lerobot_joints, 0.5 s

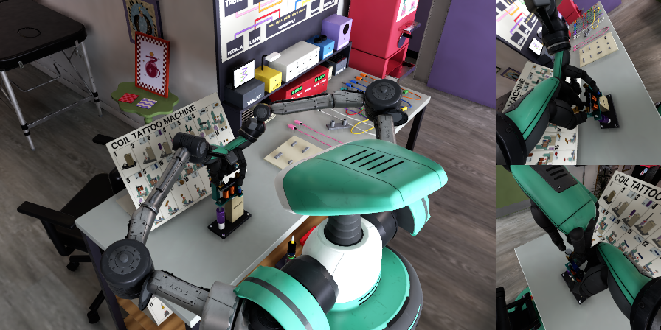R joints -47 126 50 104 141 -48 2, 460 -111 1073, -41 36 -84, 79 59 -14, 22, tips 15 21 124, 15 72 126, 6 43 74, -10 40 66, -21 39 59. L joints 101 27 -80 96 98 -63 -1, 465 -72 1110, 0 -3 -100, -33 94 -3, 10, tips 15 -29 125, 15 -64 126, 6 -44 74, -10 -40 66, -21 -39 59. Torso joints 278. Base. Camera -223 566 1950, 51 -56 -65, -74 -67 0
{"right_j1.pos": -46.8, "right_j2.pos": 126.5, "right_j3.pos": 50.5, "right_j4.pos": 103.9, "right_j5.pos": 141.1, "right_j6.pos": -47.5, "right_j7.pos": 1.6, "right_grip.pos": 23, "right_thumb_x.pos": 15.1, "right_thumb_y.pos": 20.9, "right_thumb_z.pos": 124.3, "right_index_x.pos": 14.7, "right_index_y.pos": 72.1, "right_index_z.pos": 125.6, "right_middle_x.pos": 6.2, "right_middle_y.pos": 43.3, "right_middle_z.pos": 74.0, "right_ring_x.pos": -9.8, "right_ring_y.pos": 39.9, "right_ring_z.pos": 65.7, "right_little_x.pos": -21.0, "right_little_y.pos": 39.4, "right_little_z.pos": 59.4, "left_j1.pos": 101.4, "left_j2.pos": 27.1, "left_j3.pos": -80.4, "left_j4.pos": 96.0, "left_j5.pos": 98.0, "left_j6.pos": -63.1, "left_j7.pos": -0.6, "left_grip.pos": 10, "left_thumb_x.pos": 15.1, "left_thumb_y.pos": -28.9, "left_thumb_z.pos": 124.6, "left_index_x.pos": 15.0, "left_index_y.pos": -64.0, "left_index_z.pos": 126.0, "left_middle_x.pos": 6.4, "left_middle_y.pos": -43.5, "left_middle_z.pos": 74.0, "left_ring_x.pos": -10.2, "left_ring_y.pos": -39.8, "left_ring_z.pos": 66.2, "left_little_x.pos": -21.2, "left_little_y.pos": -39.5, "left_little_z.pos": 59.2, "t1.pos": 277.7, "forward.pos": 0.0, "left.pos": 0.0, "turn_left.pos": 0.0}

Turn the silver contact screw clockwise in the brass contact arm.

{"right_j1.pos": -46.5, "right_j2.pos": 125.7, "right_j3.pos": 50.1, "right_j4.pos": 105.0, "right_j5.pos": 140.7, "right_j6.pos": -47.5, "right_j7.pos": 1.7, "right_grip.pos": 7, "right_thumb_x.pos": 15.4, "right_thumb_y.pos": 20.6, "right_thumb_z.pos": 124.0, "right_index_x.pos": 15.8, "right_index_y.pos": 63.8, "right_index_z.pos": 124.4, "right_middle_x.pos": 6.2, "right_middle_y.pos": 43.3, "right_middle_z.pos": 74.2, "right_ring_x.pos": -9.9, "right_ring_y.pos": 39.8, "right_ring_z.pos": 65.7, "right_little_x.pos": -21.5, "right_little_y.pos": 39.5, "right_little_z.pos": 58.8, "left_j1.pos": 101.5, "left_j2.pos": 27.1, "left_j3.pos": -80.4, "left_j4.pos": 96.3, "left_j5.pos": 97.9, "left_j6.pos": -63.1, "left_j7.pos": -0.3, "left_grip.pos": 11, "left_thumb_x.pos": 15.2, "left_thumb_y.pos": -29.0, "left_thumb_z.pos": 124.6, "left_index_x.pos": 14.8, "left_index_y.pos": -64.0, "left_index_z.pos": 126.0, "left_middle_x.pos": 6.4, "left_middle_y.pos": -44.0, "left_middle_z.pos": 73.4, "left_ring_x.pos": -10.3, "left_ring_y.pos": -39.9, "left_ring_z.pos": 66.1, "left_little_x.pos": -20.9, "left_little_y.pos": -39.4, "left_little_z.pos": 59.3, "t1.pos": 277.7, "forward.pos": 0.1, "left.pos": 0.0, "turn_left.pos": 0.0}
